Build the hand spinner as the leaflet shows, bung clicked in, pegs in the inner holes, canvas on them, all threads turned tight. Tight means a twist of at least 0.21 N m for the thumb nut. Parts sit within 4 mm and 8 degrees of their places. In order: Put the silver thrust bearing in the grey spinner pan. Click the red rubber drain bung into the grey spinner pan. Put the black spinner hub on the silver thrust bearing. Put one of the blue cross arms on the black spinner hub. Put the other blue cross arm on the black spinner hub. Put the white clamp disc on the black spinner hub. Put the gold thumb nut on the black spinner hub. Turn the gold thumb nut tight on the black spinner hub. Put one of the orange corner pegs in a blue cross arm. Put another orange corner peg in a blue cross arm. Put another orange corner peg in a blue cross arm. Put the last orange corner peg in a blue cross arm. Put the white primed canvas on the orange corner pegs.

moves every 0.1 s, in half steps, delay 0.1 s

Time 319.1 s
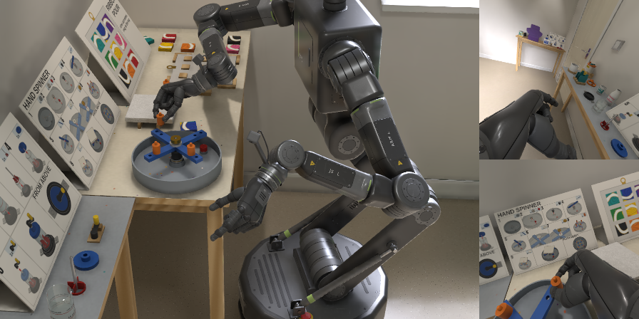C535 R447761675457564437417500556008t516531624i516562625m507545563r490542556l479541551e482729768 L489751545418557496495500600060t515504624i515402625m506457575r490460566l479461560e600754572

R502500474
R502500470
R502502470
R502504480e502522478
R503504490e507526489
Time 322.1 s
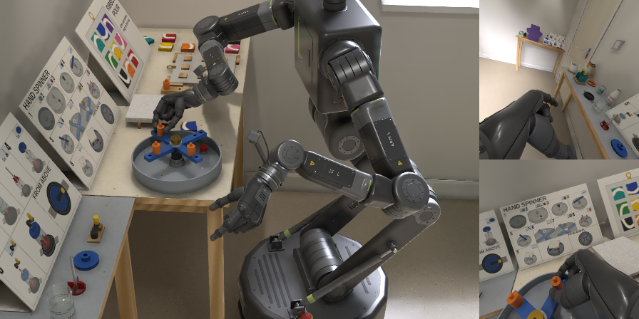C535 R448765667456564437417499556014t515527624i516566625m507545563r490542557l478541551e482736760 L489751545418557496495500600060t515504624i515402625m506457575r490460566l479461560e600754572

Rm500498507r500499506
Rm500500506r500500503
Rm500501504r500500502l501500502
Rm500500502r500500502
Rm499500502r500500502l500500502
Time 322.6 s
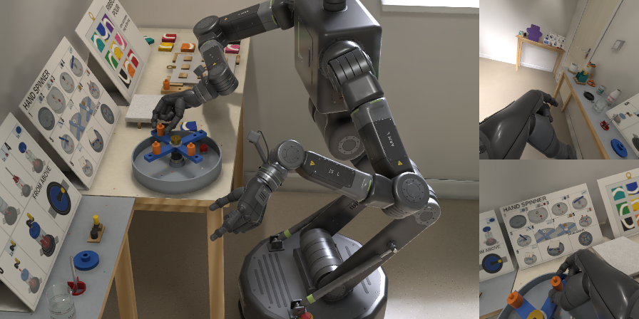C535 R448765667456564437417499556018t515524624i516570625m507543573r490540564l479539557e482736760 L489751545418557496495500600060t515504624i515402625m506457575r490460566l479461560e600754572

Rr500500502l500500502
Rm500501501r500500502
R500498502
R500492502
R500484502
R500476506500498500500
R499472514500496500500
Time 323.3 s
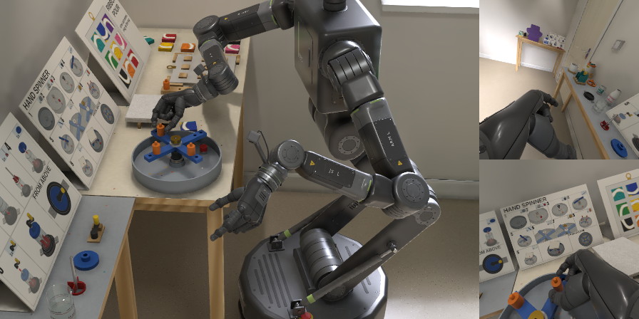C535 R448763667456564437417499556018t515524624i516570625m506544574r490540566l479539559e481735760 L489751545418557496495500600060t515504624i515402625m506457575r490460566l479461560e600754572

R497474534498492500500e504476545
R497480560498490500500e518472576
R495488586498486500500e535466607
R496494598498484500500e554468623
R496498570498488500500e553500589
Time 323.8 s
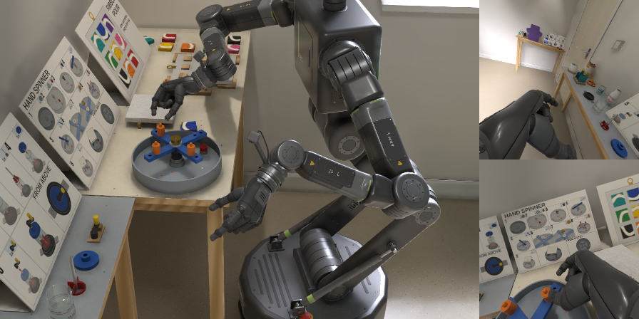C535 R447758679462563433413500549018t515524624i516570625m506544574r490540566l479539559e487729780 L489751545418557496495500600060t515504624i515402625m506457575r490460566l479461560e600754572

R499498532e543540538
R500500504e534566503
Re535570493
Re535570487
Re537572483
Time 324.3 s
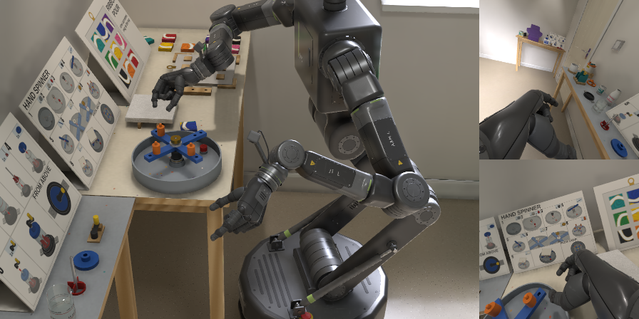C535 R447758685465563431411500546018t515524624i516570625m506544574r490540566l479539559e497742784 L489751545418557496495500600060t515504624i515402625m506457575r490460566l479461560e600754572

Re540570479
Re542570473
Re545570468
Re549572462
Re550568456
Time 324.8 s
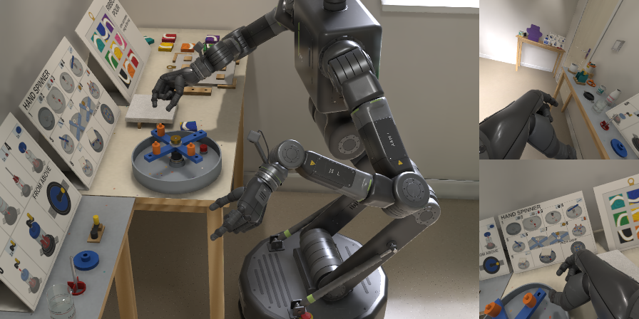C535 R447758686465563431411500546018t515524624i516570625m506544574r490540566l479539559e508759777 L489751545418557496495500600060t515504624i515402625m506457575r490460566l479461560e600754572

Re552566448
Re555564442
Re555560434
Re556554428
Re556548422
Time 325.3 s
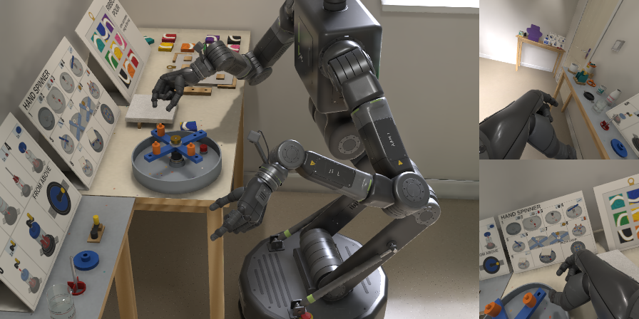C535 R447758686465563431411500546018t515524624i516570625m506544574r490540566l479539559e518771766 L489751545418557496495500600060t515504624i515402625m506457575r490460566l479461560e600754572

Ri499500500e557542416
R495502532498494500500t499498500i499501500e551526466
R494506578498488500500t500498500e540502549
R493508614498482502500i500501500
R492508626498480502500
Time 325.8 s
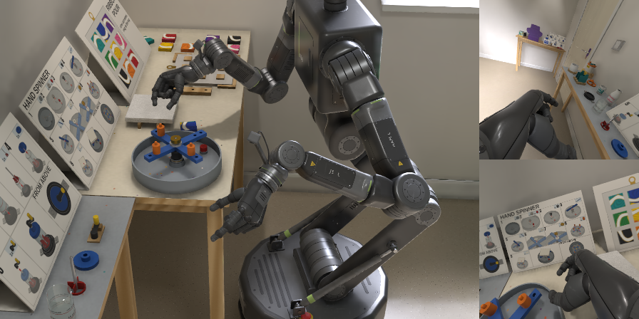C535 R447759694468563429409501541020t515523624i515571625m506544574r490540566l479539559e532778764 L489752545418557496495500600060t515504624i515402625m506457575r490460566l479461560e600754572

R492510626496478502500
R492512622496478500500
R494514622496478500500
R492514622498478500500
R492514622498480500500
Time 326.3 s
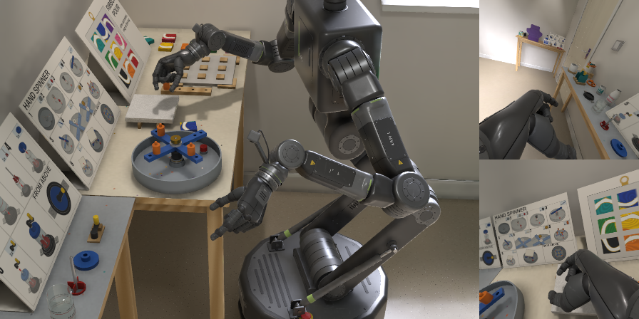C535 R446762725482561423403501523020t515522624i515571625m506544574r490540566l479539559e543762794 L489751545418557496495500600060t515504624i515402625m506457575r490460566l479461560e600754572

R492516622496480500500e531434567
R492518622496480500500e521456540
R490520622496478502500e508476521
R490522618498478502500e493490507
R493526612498478502500
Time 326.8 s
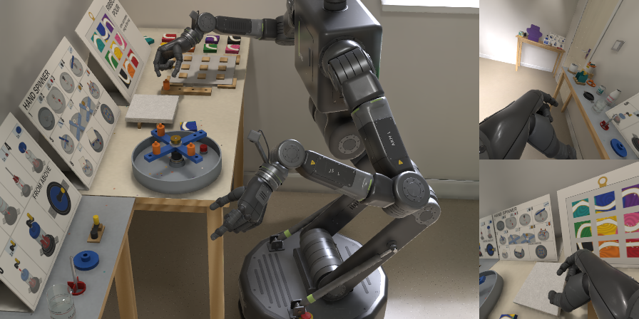C535 R444766755495559419400500506020t515522624i515571625m506544574r490540566l479539559e546752804 L489751546418557496495500600060t515504624i515402625m506457575r490460566l479461560e600754572

R494528598498480500500
R496532578498484500500
R498534552500488500500
R498534526500490500500
R500526506
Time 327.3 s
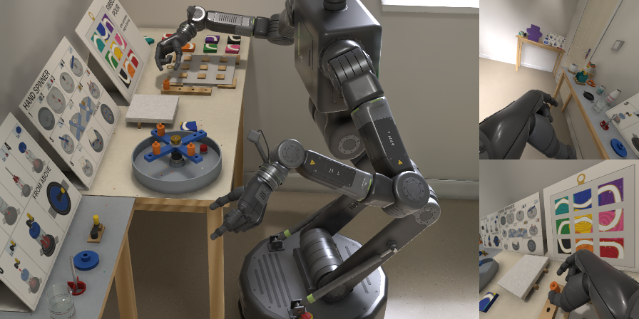C535 R444774775506557418400500492020t515522624i515571625m506544574r490540566l479539559e540752803 L489751546418557496495500600060t515504624i515402625m506457575r490460566l479461560e600754572

R498516498
hold
R498500498500500500500
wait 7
R498500496
hold
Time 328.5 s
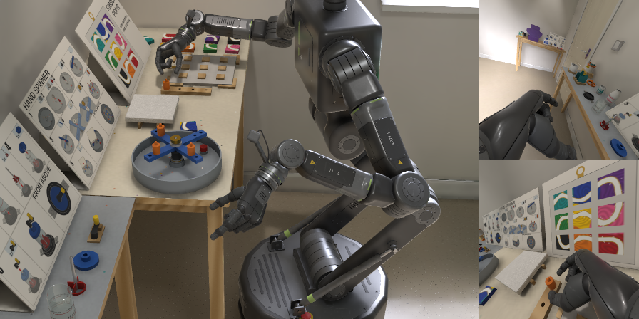C535 R444777775508557418400500490020t515522624i515571625m506544574r490540566l479539559e540753802 L489751546418557496495500600060t515504624i515402625m506457575r490460566l479461560e600754572

hold
hold
R494502496
R491506491
R487514483
R488522475
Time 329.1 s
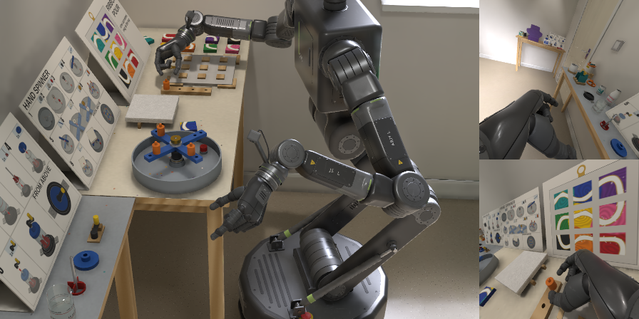C535 R443778774508557418400500490020t515522624i515571625m506544574r490540566l479539559e538754801 L489751546418557496495500600060t515504624i515402625m506457575r490460566l479461560e600754572

R493526467
R495522467
R498516474
R499510484
R499506492
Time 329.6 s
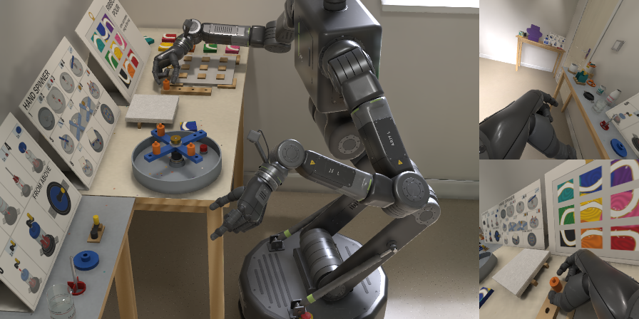C535 R442783767508557418400500490020t515522624i515571625m506544574r490540566l479539559e538757799 L489751546418557496495500600060t515504624i515402625m506457575r490460566l479461560e600754572

hold
hold
Rt500503500i500497500
Rt500509500i500491500
Rt500502500i500497500
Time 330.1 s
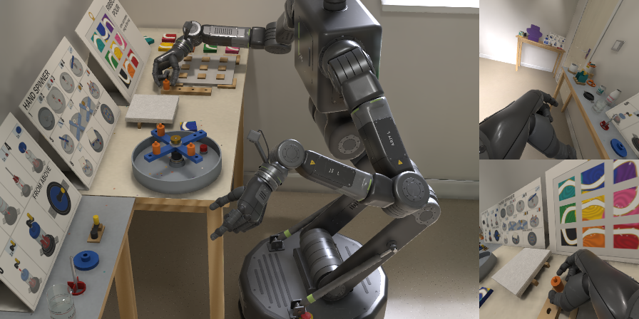C535 R442784766508557418400500490018t515524624i515569626m506544574r490540566l479539559e538757798 L489751546418557496495500600060t515504624i515402625m506457575r490460566l479461560e600754572

Rt500507498i501493498m500500499r500500499l500500499
Rt499503500i500495500m499500500r500500501l501500500
Rt500503500i500497500r500500501
Rt500501500r500501500
Rt501507498i501494498m500500497r500500497l500500498
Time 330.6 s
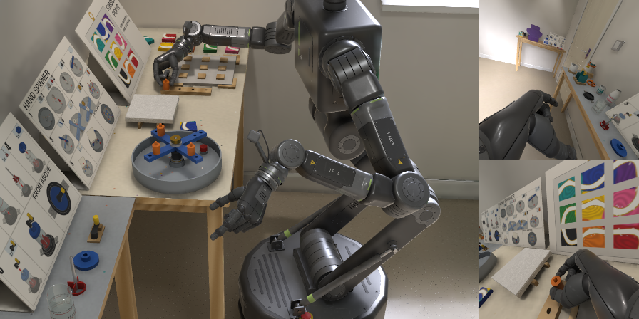C535 R442783766508557418400500490010t515529624i515563626m506544574r490540566l479539559e538757798 L489751546418557496495500600060t515504624i515402625m506457575r490460566l479461560e600754572

Rt501512496i502489496
Rm501500497r500500497l500500497
Rt501514496i502487496m501500497r500500497
Rm500500497r500500497l501501498
Rm500500497r500500497l501501498
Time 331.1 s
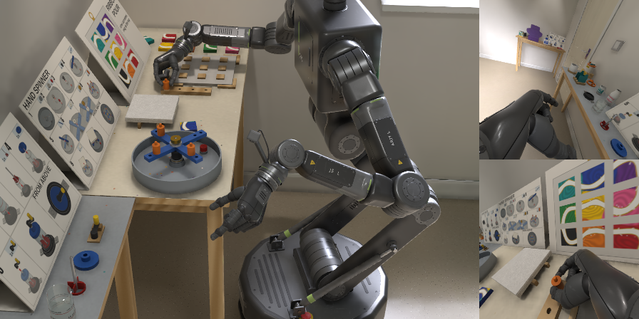C535 R442784766508557418400500490008t515531624i516562625m507544569r490540561l479539556e538757798 L489751546418557496495500600060t515504624i515402625m506457575r490460566l479461560e600754572

Rm500500497r500500497l500501498
hold
Rm500500497r500501497l500500498
R500496500
R500488500m500500497l500501498
R498482496
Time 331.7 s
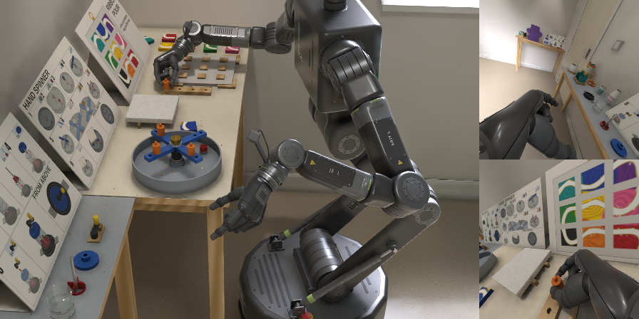C535 R442783767508557418400500490008t515531624i516562625m507544564r490541557l479541552e538757799 L489751546418557496495500600060t515504624i515402625m506457575r490460566l479461560e600754572

R501478492500498500500m500501499r499501499
R504474480500496500500
R509472463500494500500
R513470439500494500500
R519470419500492500500
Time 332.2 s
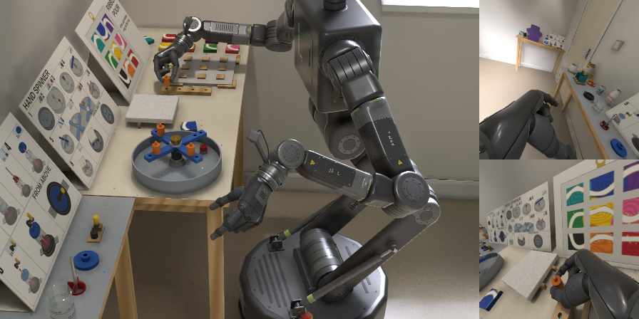C535 R444777759511557419401500487008t515531624i516562625m507545563r490542556l478541551e540756800 L489751546418557496495500600060t515504624i515402625m506457575r490460566l479461560e600754572

R522466405500490500500
R524466398500488500500
R525466396500488500500e492498499
R525468394498488500500e484500497
R525470394498488500500
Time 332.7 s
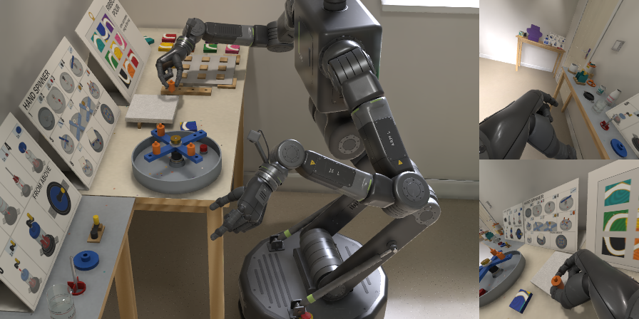C535 R450769737517558420402500478008t515531624i516562625m507545563r490542556l478541551e540756799 L489751546418557496495500600060t515504624i515402625m506457575r490460566l479461560e600754572

R525474392500488500500
R525476392500488500500
R525478392500490500500t502513497r500501499
R525478392500490500500
R525480392500488500500
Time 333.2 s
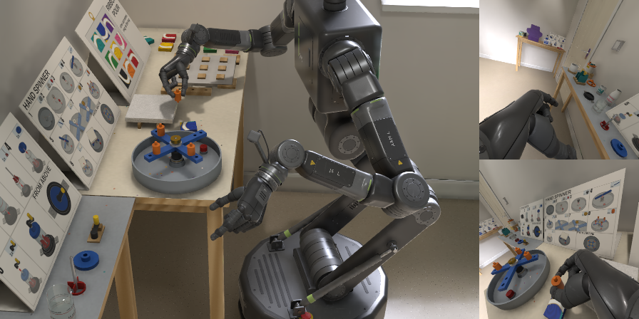C535 R457763710525558422405500469008t516531624i516562625m507545563r490542556l478541551e533758796 L489751546418557496495500600060t515504624i515402625m506457575r490460566l479461560e600754572

R527484392500488500500
R527488392498488500500
R524490398498490500500
R521494411500492500500
R516498429500492500500
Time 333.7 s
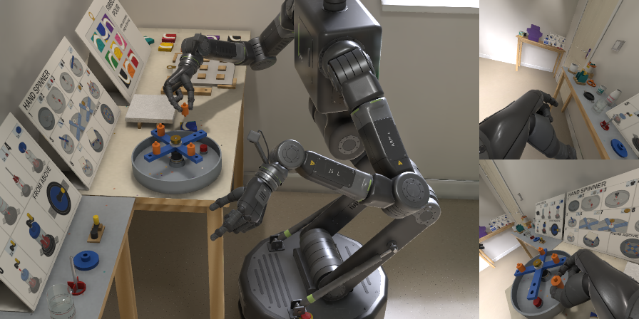C535 R464760684533557425408500460008t516531624i516562625m507545563r490543556l478541551e522764783 L489751545418557496495500600060t515504624i515402625m506457575r490460566l479461560e600754572

R512502447500494500500
R507504468
R503504486
R500504496
hold
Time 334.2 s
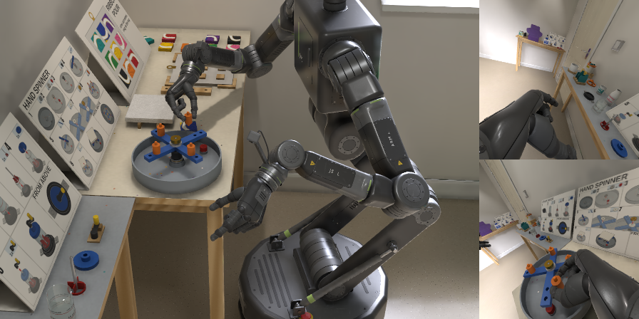C535 R466761674535557426410500457008t516531624i516562625m507545563r490543556l478541551e518767775 L489751545418557496495500600060t515504624i515402625m506457575r490460566l479461560e600754572

hold
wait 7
R500498504
hold
hold
hold
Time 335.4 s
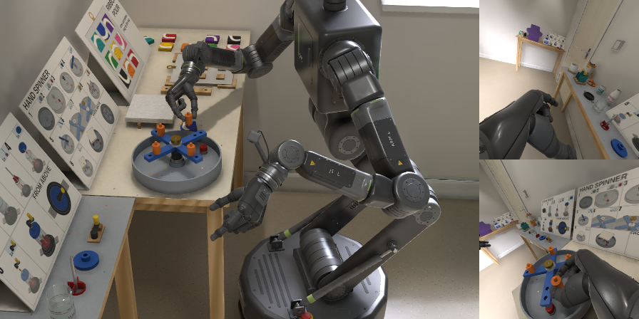C535 R466761674535557426410500457008t516531624i516562625m507545563r490543556l478541551e518767775 L489751545418557496495500600060t515504624i515402625m506457575r490460566l479461560e600754572

R500500498
R505500492
R510500481500498500500
R516500471
R519500465
R519502465
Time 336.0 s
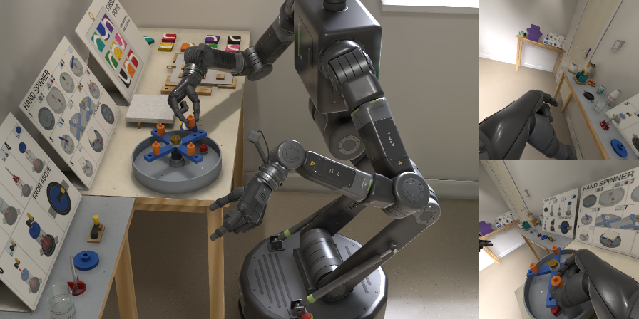C535 R469761669536558426410500456008t516531624i516562625m507545563r490543556l478541551e518769771 L489751545418557496495500600060t515504624i515402625m506457575r490460566l479461560e600754572

R512504475
R505508486
hold
hold
R500498502
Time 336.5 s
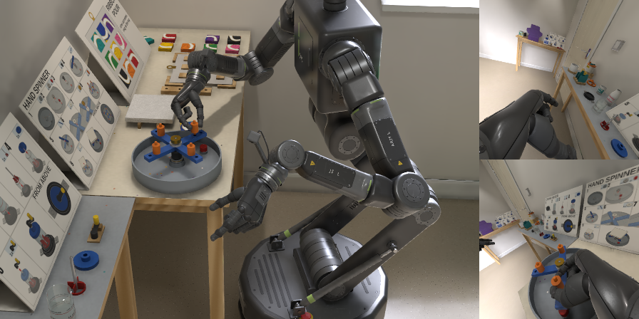C535 R471762665536558426410500456008t516531624i516562625m507545563r490543556l478541551e518770769 L489751545418557496495500600060t515504624i515402625m506457575r490460566l479461560e600754572

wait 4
R498500500
R498504500
R498506500
R500508502
R500508502
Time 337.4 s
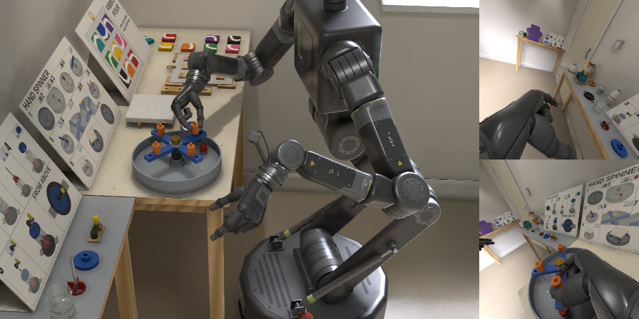C535 R471763665536558426410500456008t516531624i516562625m507545563r490543556l478541551e518771768 L489751545418557496495500600060t515504624i515402625m506457575r490460566l479461560e600754572

R500510502
R498510502
R498508502
R498504502500502498500
hold
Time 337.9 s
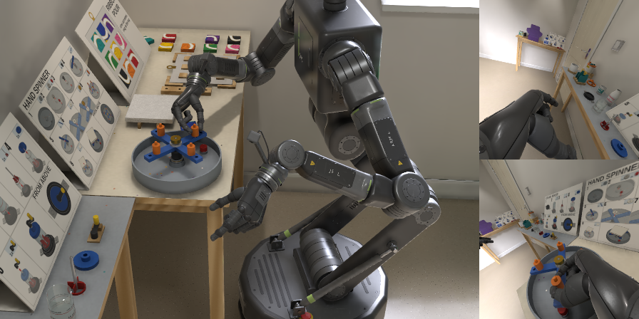C535 R471766665536558426410500456008t516531624i516562625m507545563r490543556l478541551e519771769 L489751545418557496495500600060t515504624i515402625m506457575r490460566l479461560e600754572

hold
hold
Rt501507498i501493498
Rt500501500i500499500
Rt500499500i500501500
Rt500499500i500501500
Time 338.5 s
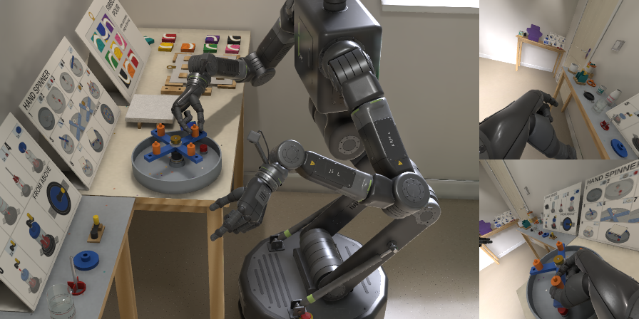C535 R471766665536557426410500457010t516530624i516563625m507545563r490543556l478541551e520771768 L489751545418557496495500600060t515504624i515402625m506457575r490460566l479461560e600754572

Rt500498500i500502500
Rt500497500i500503500
Rt500495500i500505500m500499504r500500503l500499502
Ri499504500m500500506r500499503l501498505
Rm500500506r500498507l500499504
Rt499500500m500500506r500500504
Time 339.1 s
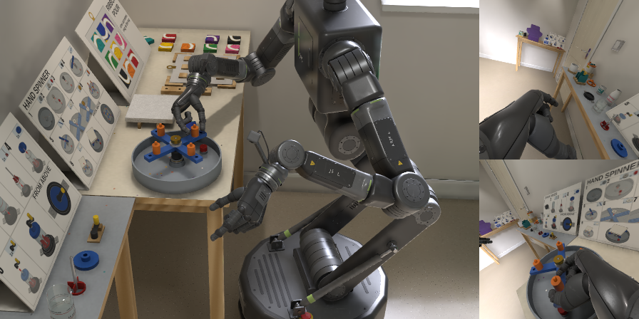C535 R471766665536557426410500457018t516524624i515569625m507544568r490542559l478540554e520771768 L489751545418557496495500600060t515504624i515402625m506457575r490460566l479461560e600754572

Rm500500502r500500504l500500502
Rm499500502r500500502
Rm499500502r500500502l501500502
Rr500500502
Rl500500502
Rm500499501r500499501 L498498504t500499500i500501500
R500492502r500499501 L491496507498502498500
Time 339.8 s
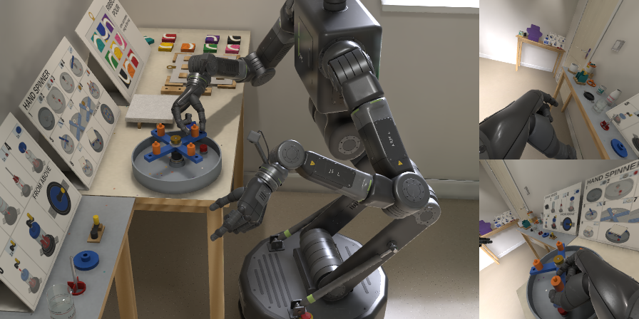C535 R471766665536557426410500457018t515524624i515570625m506544573r490541566l478540559e520771768 L489751545418557496495500600059t515504624i515402625m506457575r490460566l479461560e600754572

R498486504m500500501l501499501 L483496513498504498500
R495482512 L468492523498510498500
R490484521502502500500e499494508 L455490536496514498500
R482490543506506500500e504490522 L440488553494520496500
R475498564510510503500 L428488566495526494500
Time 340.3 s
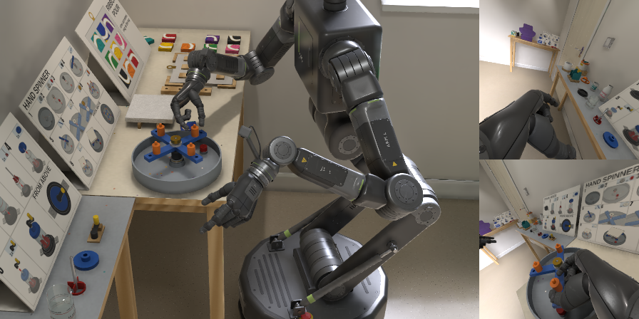C535 R470763668535558426409501458018t515524624i515570625m506543574r490540566l479539560e519770769 L482750551419558501503502600058t515503624i515403625m506457575r490460566l479461560e596753569

R467506588512514503500 L419486578495530494500
R462508599514518503500t500497500i500503500 L419486584495530494500e420484473
R457510609516518501500t500492500i500508500 L419486588495532494500e413492483
R457510611516518501500t500487500i500513500 L422490590495532494500e412502495
R457512611516518503500t500484500i499516500 L424490592495532494500e411510507
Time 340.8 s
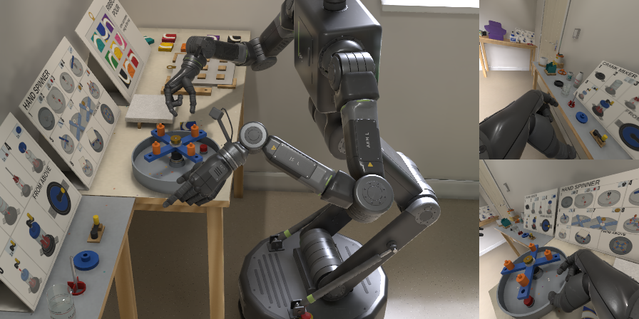C535 R461765690524567430405503470026t515519625i515575626m506544574r490540566l479539560e522765782 L463748571425563517527506596058t515503624i515403625m506457575r490460566l479461560e577749562

R457510611516520503500t501483500i500517500 L426492596493532493500e410514519
R457512611516520503500t500485500i500514500 L430492599492532495500e412514525
R457512611516518503500 L434496601494532496500
R457514609516518503500 L438498601495532494500
R457512609516518503500 L439498603495532494500
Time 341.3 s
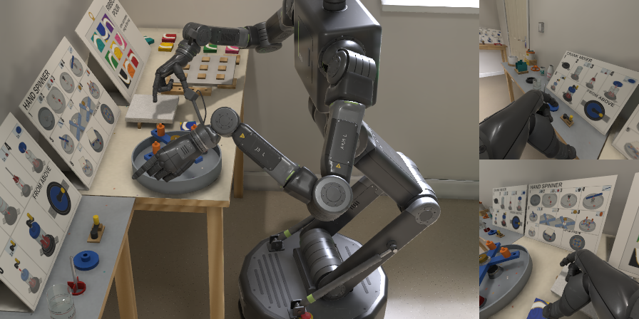C535 R448768720510577437401503488060t515496625i515597626m506544574r490540566l479539560e529754798 L444747597436569534554510583058t515503624i515403625m506457575r490460566l479461560e551753568

R459514609516520503500 L443500604495532494500
R459514607516518503500 L447502604495532494500e425500540
R464514595516518501500 L453502607494530496500e428496542
R469512582514514501500 L457504607494530496500e432496545
R477510562512512503500 L461508611494530496500e436496549
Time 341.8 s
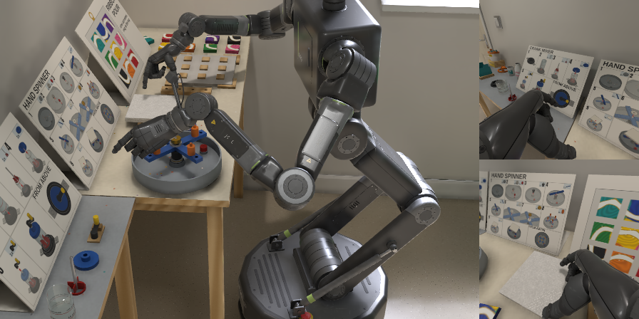C535 R439772743500584446400502502060t515496625i515598626m506544574r490540566l479539560e532748804 L433748621449574544573510568058t515503624i515403625m506457575r490460566l479461560e535753577

R482510545508508503500 L465510610493532493500
R490506523 L473512610493532493500
R497504510502502500500 L477514611495530494500
R502500500502502500500 L483518611495530494500
R502498498 L487520611494530496500
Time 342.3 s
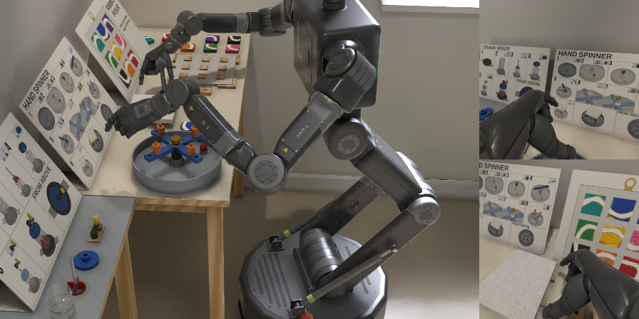C535 R435775752497587450400500507060t515496625i515598626m506544574r490540566l479539560e533746806 L425752653468580551590508543058t515503624i515403625m506457575r490460566l479461560e518751593

L493522612494530496500e459490555
L499524614495530494500e463488555
L505528611495530494500
L511532609495530494500
L520538606495530494500
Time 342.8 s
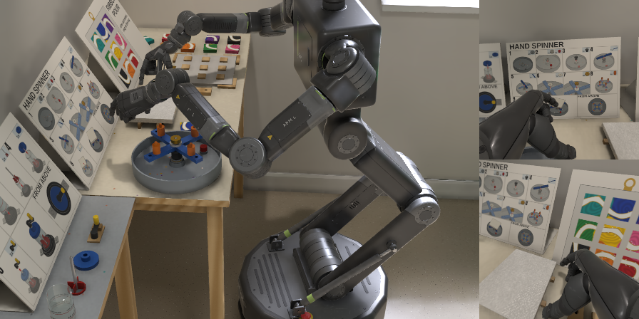C535 R435775752497587450400500508060t515496625i515598626m506544574r490540566l479539560e533746806 L425759678485583553598505520058t515503624i515403625m506457575r490460566l479461560e510749604

L524540602494530496500
L525544588494528496500
L524544572496524496500
L520540546496518496500
L514534527498512498500
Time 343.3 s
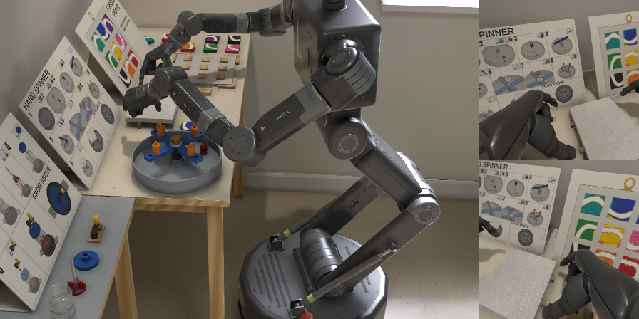C535 R435775752497587450400500508060t515496625i515598626m506544574r490540566l479539560e533746806 L430770700501586551600501497058t515503624i515403625m506457575r490460566l479461560e507750617

L507522511498506500500
L504510504500504500500
hold
hold
hold
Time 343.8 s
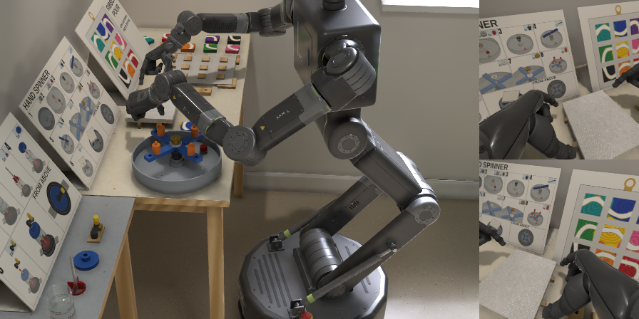C535 R435775752497587450400500507060t515496625i515598626m506544574r490540566l479539560e533746806 L432774703504587549600500492058t515503624i515403625m506457575r490460566l479461560e507751620

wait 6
R504496496 L506496496
R504494494
hold
hold
hold
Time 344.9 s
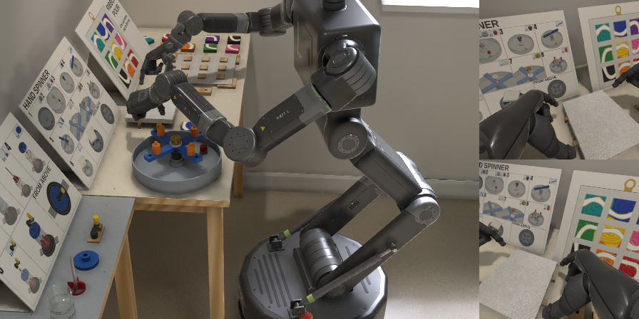C535 R436774752497587450400500507060t515496625i515598626m506544574r490540566l479539560e533746806 L432774702504587549600500492058t515503624i515403625m506457575r490460566l479461560e507751619

R502504498 L502504500e498498498
R502512498 L502512500
R502526498 L502526500
R502536496 L502536502
R503540490 L503540508
R501536488 L503536512
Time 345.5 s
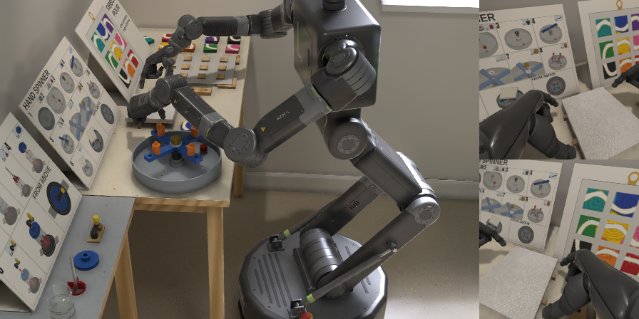C535 R436780751497587450400500507060t515496625i515598626m506544574r490540566l479539560e534749804 L432780703504587549600500492058t515503624i515403625m506457575r490460566l479461560e509753620

R501522484 L503524514
R501508484t500502500i500498500 L503510512t500497500i500503500
R501500482t500501500i500499500l500500499 L503500512i500502500m500500499r500500499l500500499
R499498484m500500499r500500499 L505498514i500502500m500500499
R501498488t501501500i500499500m501500500 L503498510502500500500m499500500
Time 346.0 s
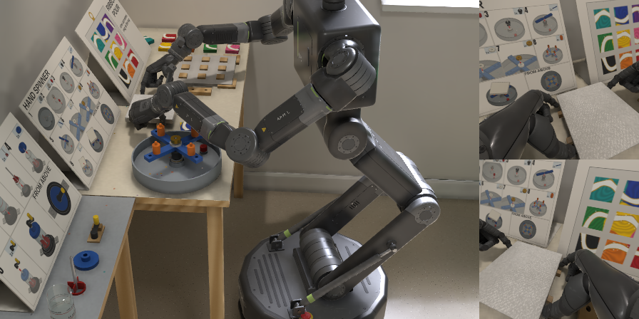C535 R436785748497587450400500507058t514497625i515596626m506544574r490540566l479539560e534751802 L432784706504587549600500492055t515501624i515405625m506457574r490460566l479461560e509754623

Rt502501500m500500499 Lm500500501
Lt503499501r500500501
R501498492m500500499r500500499 Li502501501
Rm500500499l500501499 Lt504498501i503501501
R503496492 L504494506
R503490492 L504490506t503499500i502501500m500500499r500500499
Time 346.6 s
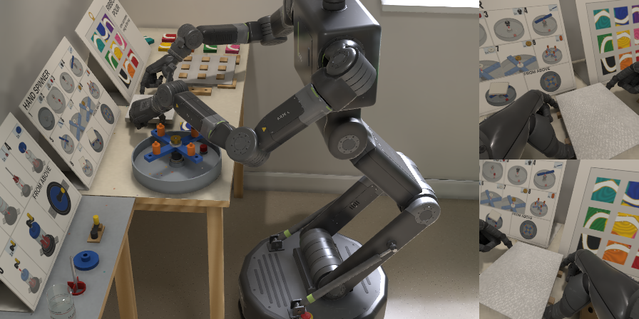C535 R436784748496587451400500508058t512497624i513596625m506544573r490540565l478540558e533751802 L432784707504587550600500493055t513501624i514406625m506457575r490460566l479461559e509754623

R503482490 L504480502m500500498
R503472486 L506472498r500500498l500500499
R506464474 L509462487t503498501i502502501
R509456463 L512456475
R512446447 L516446457
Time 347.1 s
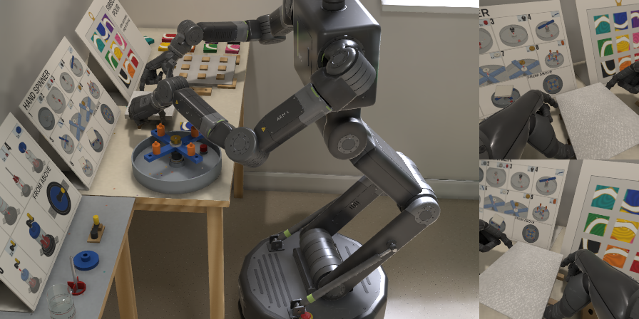C535 R436779745496587451400500508058t511497624i513596625m506544573r490540565l478540558e532751802 L433779705504587550600500493054t512500624i513405625m506457573r491460564l478461558e509753622

R516438431 L519438443502500500500e501484444
R517434419 L520434431
R519434411498498500500 L522432424
R520438407 L525438418
R522440403 L525440414500500500500
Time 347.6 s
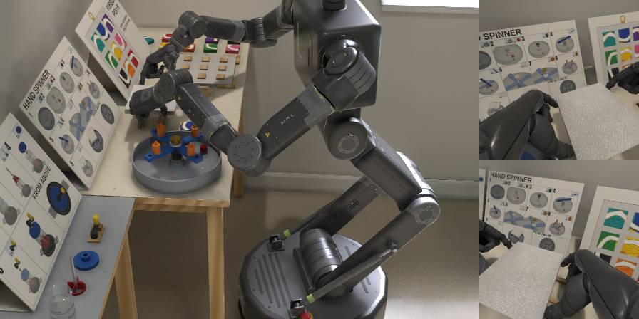C535 R440764727497587451400500508058t511497624i513596625m506544573r490540565l478540558e522752796 L437764686503587550600500494054t512500625i513405625m506457573r491460564l478461558e510750604

R522446399 L525446412
R522450397 L525450410
R525456394498496500500 L526456406
R525462394 L528462404
R525472392 L528470402
